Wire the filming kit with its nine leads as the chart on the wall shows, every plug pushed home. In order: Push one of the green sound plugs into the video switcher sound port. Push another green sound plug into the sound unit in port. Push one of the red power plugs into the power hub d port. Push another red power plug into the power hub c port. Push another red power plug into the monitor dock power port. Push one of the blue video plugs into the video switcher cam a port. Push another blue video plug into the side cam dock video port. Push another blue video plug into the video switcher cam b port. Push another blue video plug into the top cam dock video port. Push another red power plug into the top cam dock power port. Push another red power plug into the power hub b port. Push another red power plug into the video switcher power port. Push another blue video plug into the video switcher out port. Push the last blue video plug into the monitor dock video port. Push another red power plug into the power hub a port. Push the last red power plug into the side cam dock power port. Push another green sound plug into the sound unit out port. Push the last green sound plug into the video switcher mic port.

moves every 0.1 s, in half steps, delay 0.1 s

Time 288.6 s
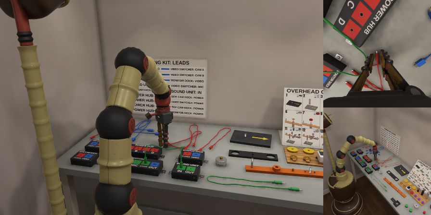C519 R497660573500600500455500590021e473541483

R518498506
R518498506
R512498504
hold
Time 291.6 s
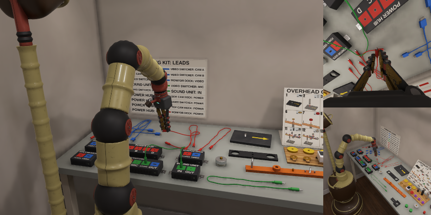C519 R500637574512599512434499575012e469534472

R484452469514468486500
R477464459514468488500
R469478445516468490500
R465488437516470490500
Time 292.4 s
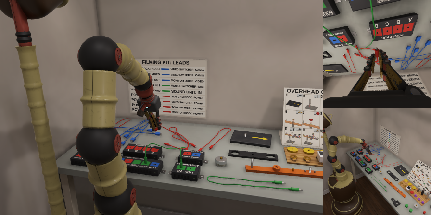C519 R488629554517589541407500538011e459527433

R487562484510482497500
R504578521
R515574552
R521554567
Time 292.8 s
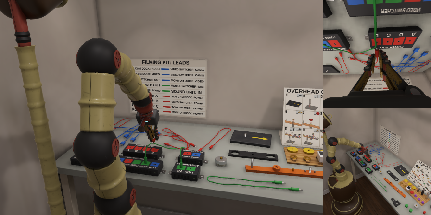C519 R486645556514587548404500528011e459529437

R520528565
R519510553
R511512529
R503524505
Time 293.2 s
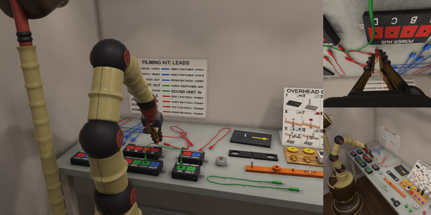C519 R490650567514587547404500528011e462531450

R497518490
R497504485
R496490482
R496486476
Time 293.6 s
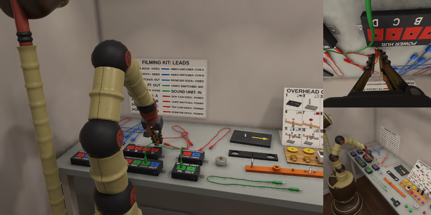C519 R489653567514586550404500528011e462531449

R495484473
R494488472
R494492472
R497486485
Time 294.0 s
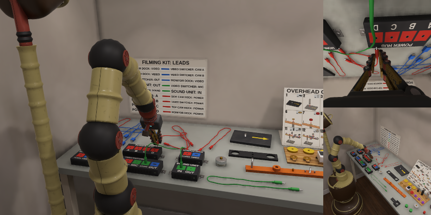C519 R488650562514586548404500528011e461530445

R498488486
R498490486
R499484492500500500490
R499478494
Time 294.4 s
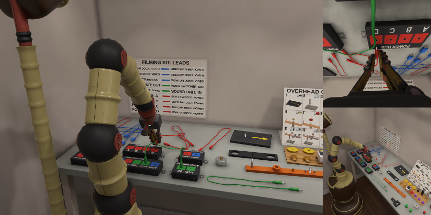C519 R488648560514587548404500528011e461529442

R499476492
R497478485
R495484478
R494490472
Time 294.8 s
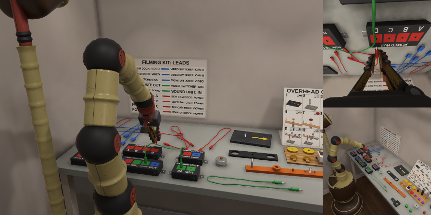C519 R487644558514587548404500528011e460529439

hold
R499496492
R501498498
hold
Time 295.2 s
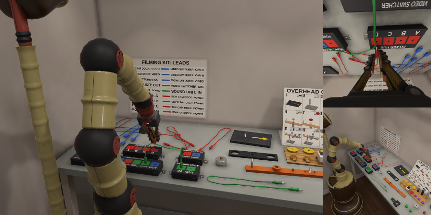C519 R486644555514587548404500528011e459529435

hold
hold
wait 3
R507496521500500500504
R514500544
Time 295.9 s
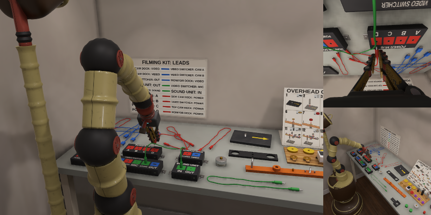C519 R486644556514587548404500528011e460529437

R518516555
R517532549
R509538527
R503536505
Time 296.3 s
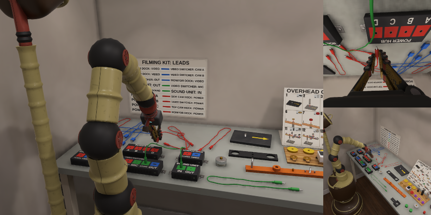C519 R489649567514587547404500528011e462531450

R499522489
R497504485
R497490485
R497484485
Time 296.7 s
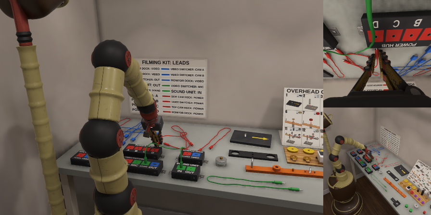C519 R489653566514586548404500528011e462531449

R498482480
R496482479
R495484478
R495486478499500502504
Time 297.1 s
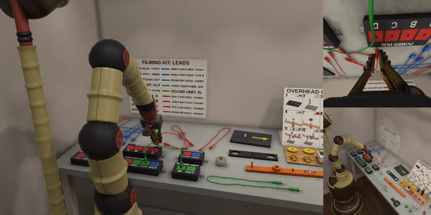C519 R489650564514586549404500528012e462530446

R496488479
R498490480499500502490
R497484488
R498478493
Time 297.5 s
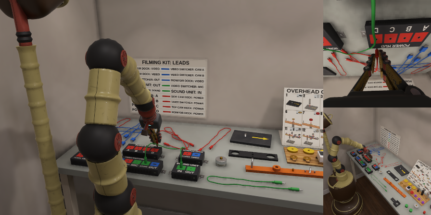C519 R488648560514586549404499528012e460529441

R497476490
R497478485
R496484476
R495490473
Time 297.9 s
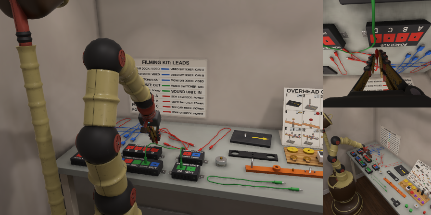C519 R487644558514586548404499528011e459529436

R496494482
hold
hold
hold
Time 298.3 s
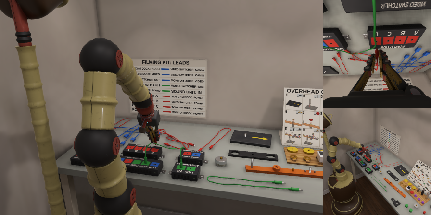C519 R486643555513587548404499528011e459528435

hold
hold
hold
hold
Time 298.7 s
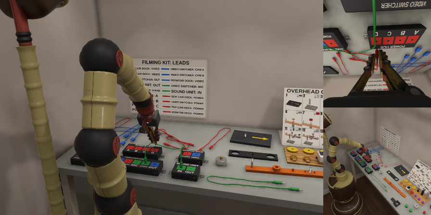C519 R486643555513587548404499528011e459528435

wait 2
R494504475
R489508459501500498500
R490508464
R497504485
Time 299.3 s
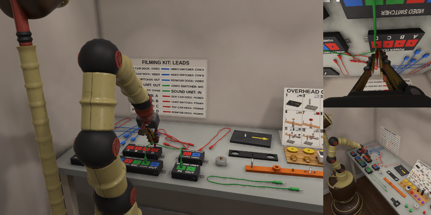C519 R485645551514586549404500528011e458529431

R501506498
R503506500
R501508498
R501512496
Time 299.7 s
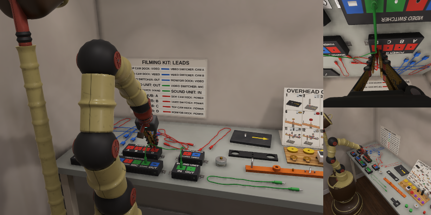C519 R485647550514586548404500528011e458529431

R501516496
R499520494
R499522494
R499526494
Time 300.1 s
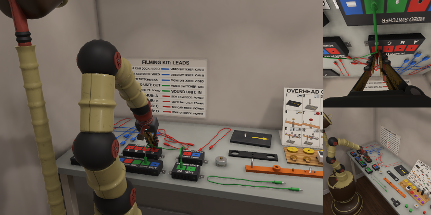C519 R484648549514586550404500528011e458529432

R499522492
R499518489
hold
hold
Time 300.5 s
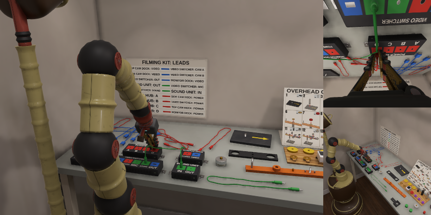C519 R484649549515585551404500528011e458529432

R501508493
R501498496493500502510
R501496496496500502500
hold
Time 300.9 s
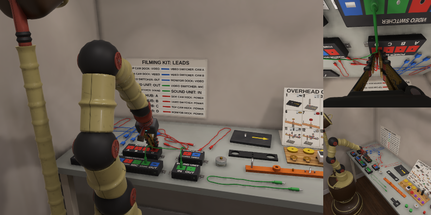C519 R485649550514586549404500528011e458529432

hold
hold
hold
hold
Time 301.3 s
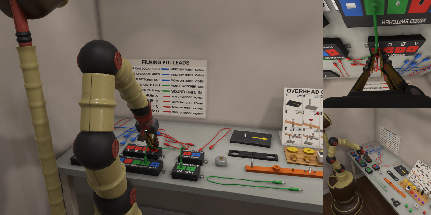C519 R484649549514586549404500528018e458529432

hold
R499496494497500500500
R494486472490500503500
R487474449482500506500
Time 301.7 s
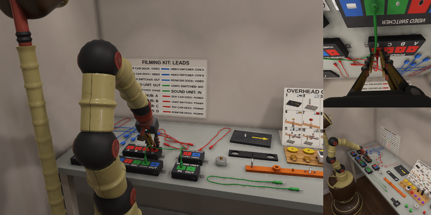C519 R484649548514587547404500528021e458529431

R488450447474500507500
R491430463467500510500
R495418481463500512500
R499416489463500512500
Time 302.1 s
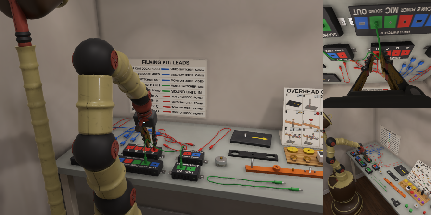C519 R482640539509594533404500528021e457527426

R508416493463498512500
R520422498464494510500
R545444517472486506500
R570472537483478502500
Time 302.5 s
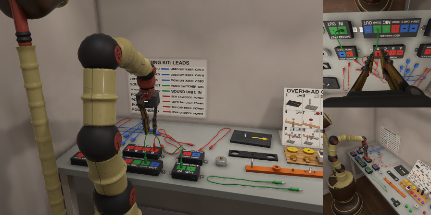C519 R483623538501600508403499526021e459525435

R585494547493474499500
R588502546498472499500
R588504546500472500500
R587506548501472498500
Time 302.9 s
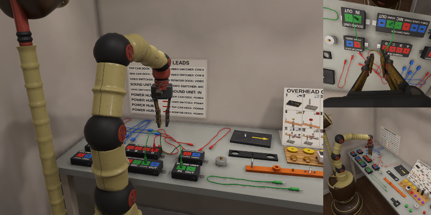C519 R501620548499600500400499506021e467527455

R585516547501472498500
R579526545502472497500
R568542536502472497500
R555554528502474497500
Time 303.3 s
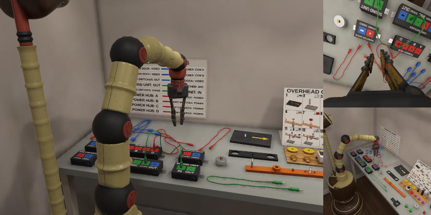C519 R517625559499600500401499485021e476532468

R536552518501480498500
R524538511501486498500
R510520503501492498500
hold
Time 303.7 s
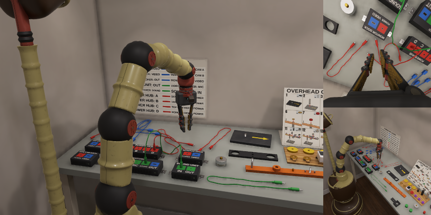C519 R525635563499600499404499472021e480535473

hold
R501498498
hold
hold
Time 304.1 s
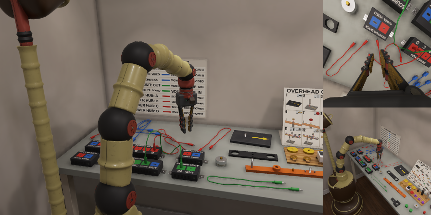C519 R525635563500600500404500472021e480535473

hold
hold
R500498497
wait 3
R498518483500496500496
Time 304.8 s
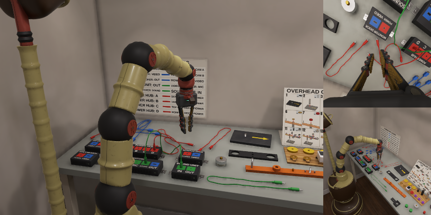C519 R525635563500600500404500472021e480535473

R497542472500494500500
R496564476
R497572490
R500576497
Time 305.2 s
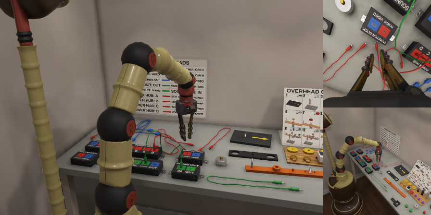C519 R524648559500600500405500469017e481537474

R500570497
R500550497
R500534497
R500518497
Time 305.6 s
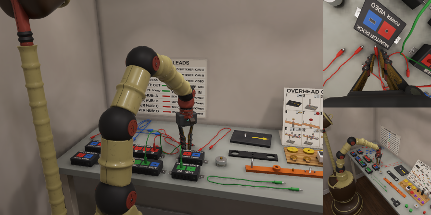C519 R524660559500600500405500469017e483540478

R500508497
R500500497
hold
R500500497500500500492
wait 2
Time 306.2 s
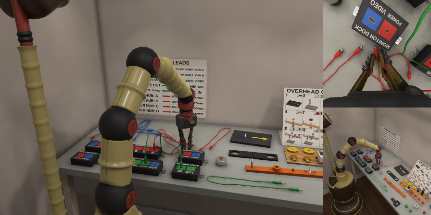C519 R524661559500600500405500469017e483540478

hold
hold
hold
R501500498502500501496
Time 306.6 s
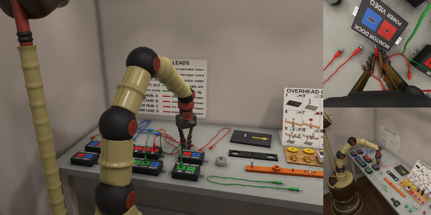C519 R524661559500600500405500469011e483540478

hold
hold
hold
R501472498
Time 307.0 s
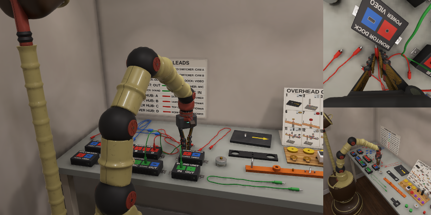C519 R524661559499600500405499469011e483540478

R502442497503504500500
R502414497510510500500
R499404494515516504500
R495402496519522505500
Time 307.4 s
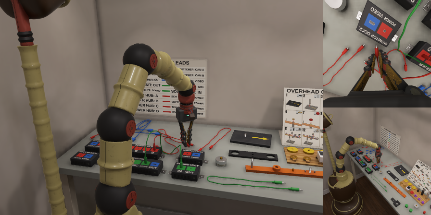C519 R524647559499600506403500476011e479535470

R489410501521526506500
R465430508522526505500
R440452514523526503500
R421472519523526500500
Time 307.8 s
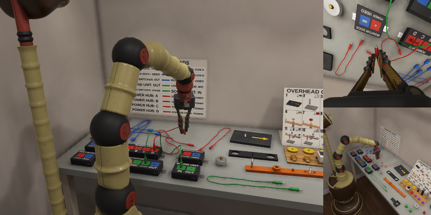C519 R517632561499597523400500495011e472530457

R411488522523524500500
R407496524522522502500
R407496524522522502500
R409498522521524499500
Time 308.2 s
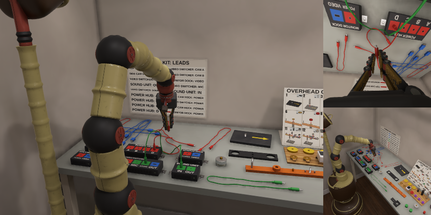C519 R498631566505593537401500512011e464528448

R410506521520522498500
R421530519517518498500
R438556515514514498500
R465576506510508500500
